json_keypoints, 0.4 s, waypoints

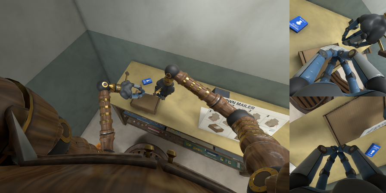R 567 -14 132, 0 8 -100, 98 20 2, 6, tips 0 -13 180, 13 0 179, 0 13 179, -13 0 179. L 536 131 178, 35 -78 -52, 27 -45 85, 0, tips 0 8 177, 10 -2 178, -2 -10 180, -11 0 178. Base. Camera 100 15 916, 48 11 -87, 22 -98 0
{"right": {"points": [566.8, -23.8, 251.5, 554.1, -16.3, 131.7, 579.3, -11.3, 132.1], "thumb": [0.0, -12.6, 179.6], "index": [12.9, -0.1, 179.3], "middle": [-0.1, 12.7, 179.4], "ring": [-13.0, -0.2, 179.3]}, "left": {"points": [493.7, 224.6, 241.2, 538.3, 126.8, 186.9, 532.9, 135.8, 169.9], "thumb": [0.0, 7.8, 177.2], "index": [9.8, -1.5, 178.0], "middle": [-1.6, -9.8, 179.5], "ring": [-11.2, -0.3, 178.3]}, "base": [0.0, 0.0, 0.000]}

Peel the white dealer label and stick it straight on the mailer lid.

{"right": {"points": [566.7, -24.0, 250.9, 555.2, -16.3, 131.1, 578.0, -11.8, 131.5], "thumb": [0.0, -11.0, 178.4], "index": [11.1, -0.3, 178.2], "middle": [0.0, 11.0, 178.9], "ring": [-11.8, -0.3, 178.8]}, "left": {"points": [499.7, 226.8, 227.4, 539.5, 128.4, 170.5, 534.5, 138.1, 153.7], "thumb": [0.0, -13.6, 161.7], "index": [-23.6, -0.1, 152.3], "middle": [-0.6, 26.2, 151.5], "ring": [21.8, -1.1, 153.3]}}
